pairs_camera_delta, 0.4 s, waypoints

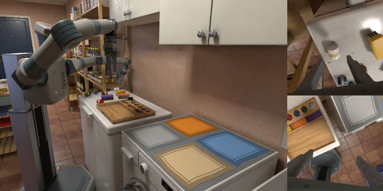R -190 -146 1111, 0 96 27, -6 27 -96, 128. L -277 -139 2027, -41 91 5, 40 24 -88, 68. Base. Camera 505, 0 -96 -27

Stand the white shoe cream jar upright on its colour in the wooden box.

R: position x=+0 y=+0 z=+0 rotation rx=+0.1 ry=+0.0 rz=-0.1 | L: position x=-2 y=+23 z=+6 rotation rx=+0.4 ry=-0.7 rz=-0.2 | base forward=+0 left=+0 turn_left=+0.0
